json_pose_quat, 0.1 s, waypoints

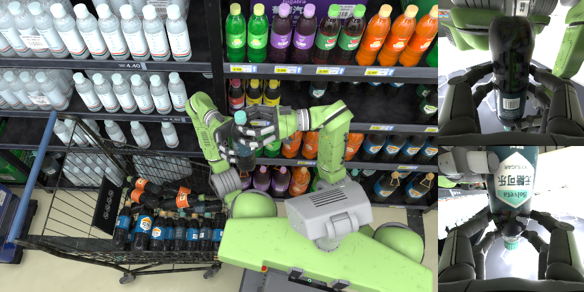R 267 280 1525, -29 95 -9, -94 -27 20, 54, tips 19 -34 146, 18 36 146, -18 21 146, -18 -20 146. L 248 268 1426, -60 -77 23, 78 -63 -6, 56, tips 18 36 146, 18 -36 146, -18 -36 146, -18 36 146. Base. Camera -257 151 2432, 44 17 -88, 27 -96 -5
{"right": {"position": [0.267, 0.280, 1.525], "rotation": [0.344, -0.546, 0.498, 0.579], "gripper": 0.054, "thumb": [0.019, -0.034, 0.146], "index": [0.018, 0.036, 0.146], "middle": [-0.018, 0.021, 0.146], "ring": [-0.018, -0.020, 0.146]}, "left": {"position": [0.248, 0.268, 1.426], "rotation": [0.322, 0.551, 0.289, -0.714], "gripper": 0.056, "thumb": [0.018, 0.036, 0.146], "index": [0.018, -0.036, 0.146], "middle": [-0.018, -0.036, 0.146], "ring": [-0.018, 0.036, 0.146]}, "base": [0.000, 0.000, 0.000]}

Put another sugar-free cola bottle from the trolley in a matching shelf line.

{"right": {"position": [0.267, 0.279, 1.527], "rotation": [0.344, -0.544, 0.498, 0.581], "gripper": 0.040, "thumb": [0.019, 0.002, 0.132], "index": [0.018, -0.015, 0.123], "middle": [-0.018, -0.025, 0.117], "ring": [-0.018, 0.023, 0.119]}, "left": {"position": [0.248, 0.268, 1.425], "rotation": [0.325, 0.553, 0.284, -0.713], "gripper": 0.065, "thumb": [0.018, 0.041, 0.146], "index": [0.018, -0.041, 0.147], "middle": [-0.018, -0.041, 0.147], "ring": [-0.018, 0.041, 0.146]}, "base": [0.000, 0.000, 0.001]}
